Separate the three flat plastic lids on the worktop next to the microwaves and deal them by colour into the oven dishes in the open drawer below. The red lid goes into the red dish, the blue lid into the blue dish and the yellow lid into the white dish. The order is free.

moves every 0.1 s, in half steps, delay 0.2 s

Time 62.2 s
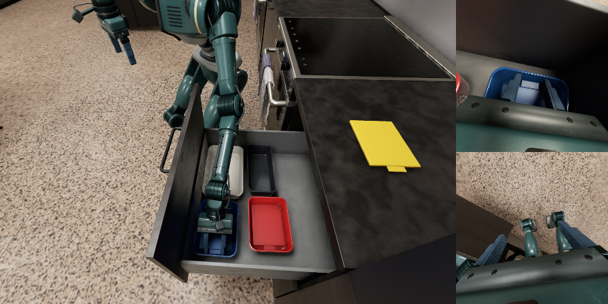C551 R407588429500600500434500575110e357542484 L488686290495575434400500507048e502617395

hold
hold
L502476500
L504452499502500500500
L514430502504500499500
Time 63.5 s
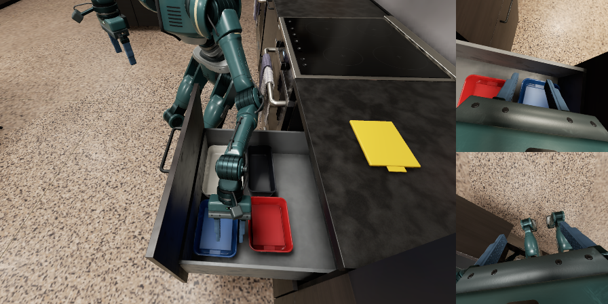C551 R407588429500600500434500575110e357542484 L502648290500584445400504506054e518611394

L553404502507496491500
L557404503505496491500
L559408505505498491500
L564410506505498491500
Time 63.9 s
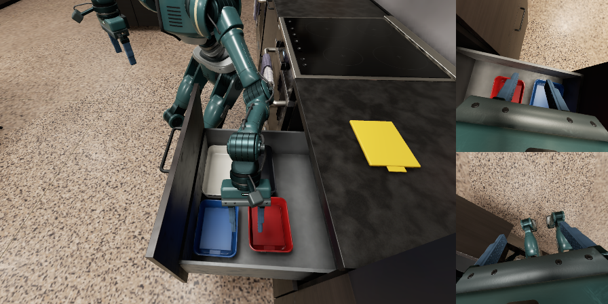C551 R407588429500600500434500575110e357542484 L515625291507586450401510504054e526599388

L570414510503496491500
L577420513501496492500
L581426514501498494500
L586434517501498496500
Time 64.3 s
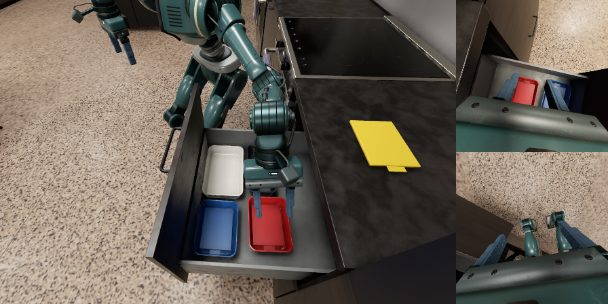C551 R407588429500600500434500575110e357542484 L527608292513587452401516502054e531592386

L592440520499498496500
L597452524
L599462525
L602472529500500500500
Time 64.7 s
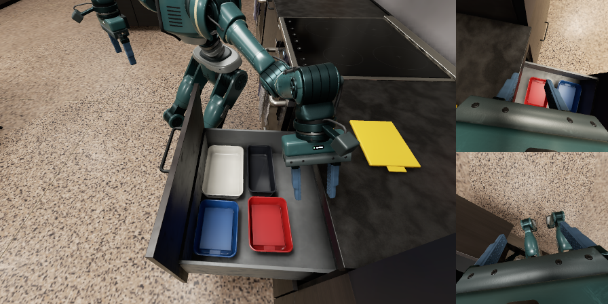C551 R407588429500600500434500575110e357542484 L546594296516586452402518501054e537585387

L604480531498500502500
L604492533499500506500
L604500533499500508500
L604508535498502510500
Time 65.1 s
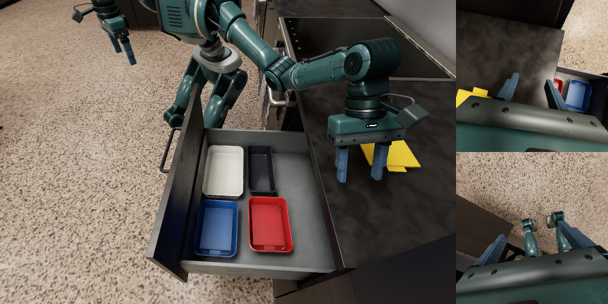C551 R407588429500600500434500575110e357542484 L568588303513586451401516502054e540583389

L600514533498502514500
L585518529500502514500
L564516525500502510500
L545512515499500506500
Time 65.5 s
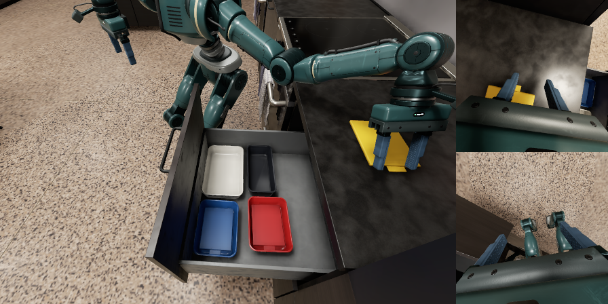C551 R407588429500600500434500575110e357542484 L590590310503587450400506504054e543576389

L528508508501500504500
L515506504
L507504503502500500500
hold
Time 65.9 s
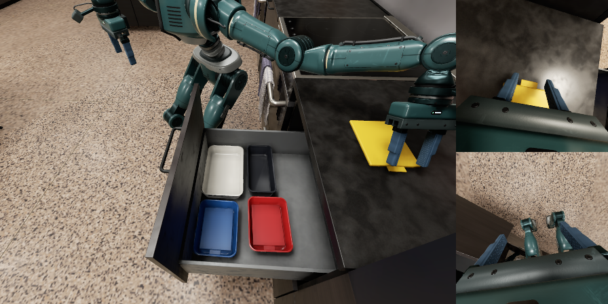C551 R407588429500600500434500575110e357542484 L598592313498586450400500505054e546566389

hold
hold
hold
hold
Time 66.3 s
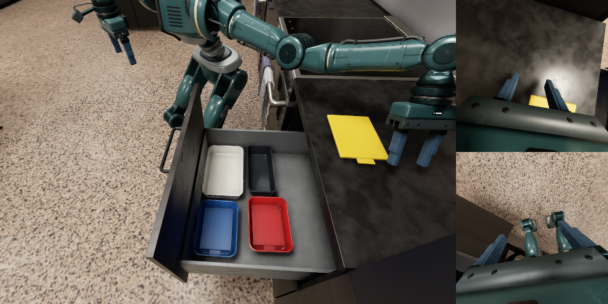C551 R407588429500600500434500575110e357542484 L598592313498587450400500505054e546565389

L481498507500502502500
L460498514
L446500518502504500500
L442502519504504497500
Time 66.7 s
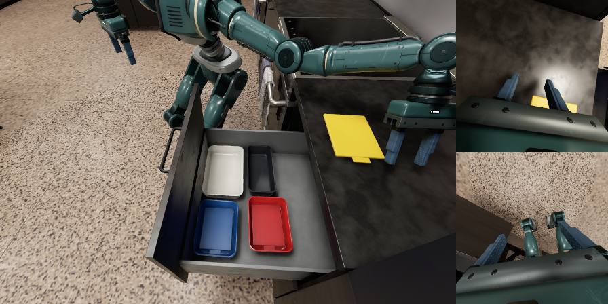C551 R407588429500600500434500575110e357542484 L596592314497587450400500506054e546568389

L454502515504504499500
L469502511504504501500e499522508
L485500506
hold
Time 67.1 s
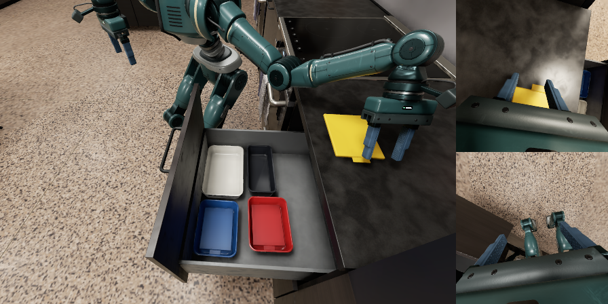C551 R407588429500600500434500575110e357542484 L585592318497588452400501508054e543582391

R500500500 L498500500
hold
hold
L488508502
L479518505
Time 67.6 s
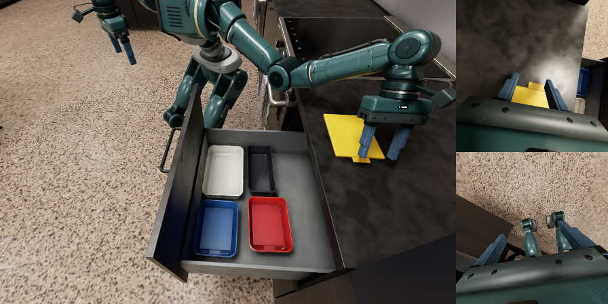C551 R407588429500600500434500575110e357542484 L584592318496588453400501509054e543583391

L479526507
L487528506
L493524505
L498516502
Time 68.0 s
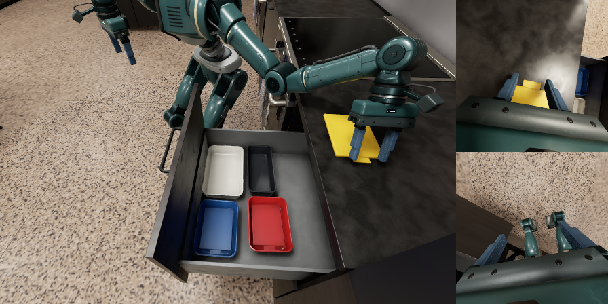C551 R407588429500600500434500575110e357542484 L580596320496588453400501509054e542588393

hold
L500502500
hold
L500502500500500500496
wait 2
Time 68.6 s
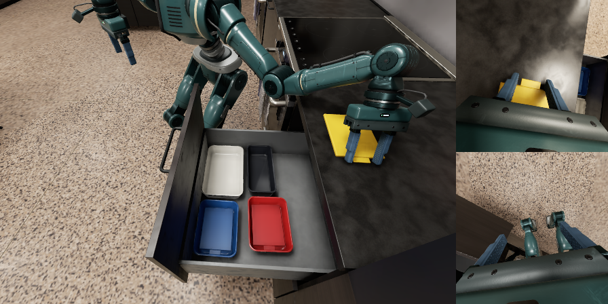C551 R407588429500600500434500575110e357542484 L580599320496588453400500509054e541591393

L500502500500500500496
hold
L500502500500500500496
hold
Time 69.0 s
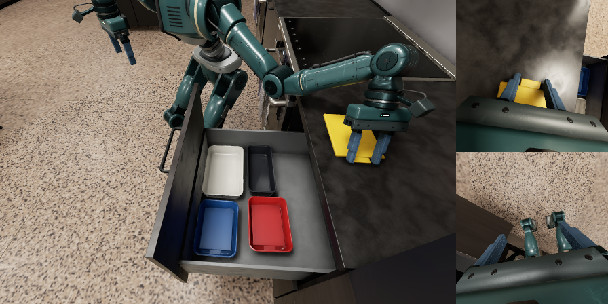C551 R407588429500600500434500575110e357542484 L580599320496588453400500509046e541591393

L500502500502500500496
hold
L500502500500500500496
hold
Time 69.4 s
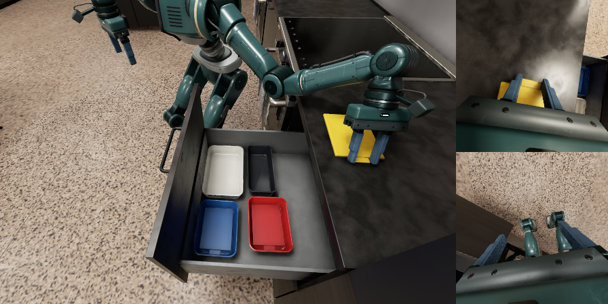C551 R407588429500600500434500575110e357542484 L580599320496588453400500509039e541591393

hold
L502498500
L500490500
L494478501
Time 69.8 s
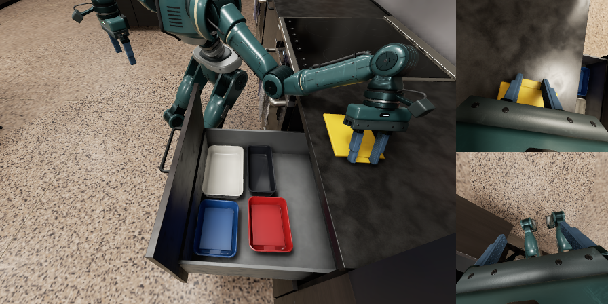C551 R407588429500600500434500575110e357542484 L580599320496588453400500509039e541591393

L482468501
L470472501
L460484502
L458494502
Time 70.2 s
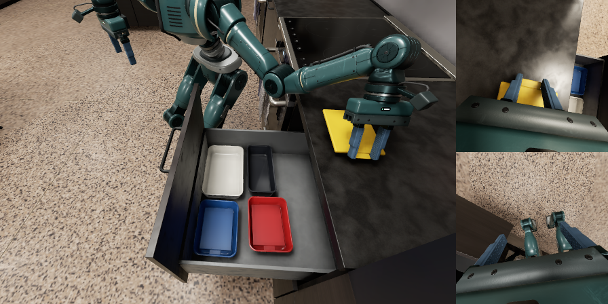C551 R407588429500600500434500575110e357542484 L576593320496588453400501509039e540590393

L464496501
L476498502
hold
hold
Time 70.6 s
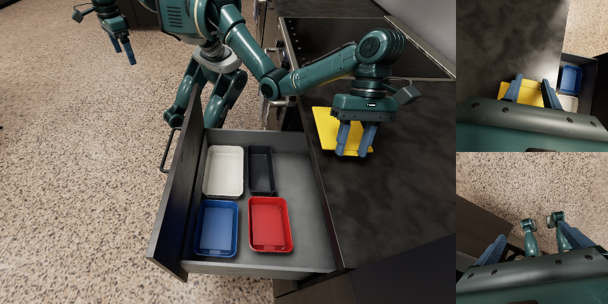C551 R407588429500600500434500575110e357542484 L569592321496588453400501509039e538593393

hold
hold
L476496489499498494500
L448494478500496488500
L423498471500496484500
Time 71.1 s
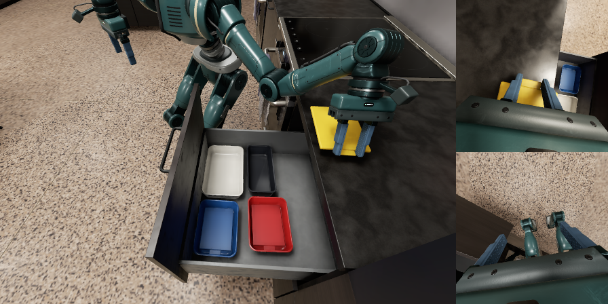C551 R407588429500600500434500575110e357542484 L568592321496588453400500509039e538594393

L406502470498496484500
L397512475498498486500
L397522485498498490500
L398538497497498494500
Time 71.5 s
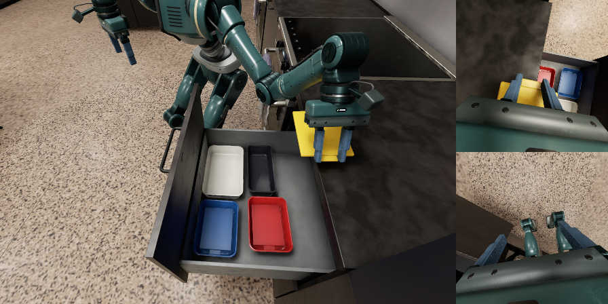C551 R407588429500600500434500575110e357542484 L553592315508588452401512505039e534597392

L402550507
L412564519
L422572530499500504500
L431580537499500506500
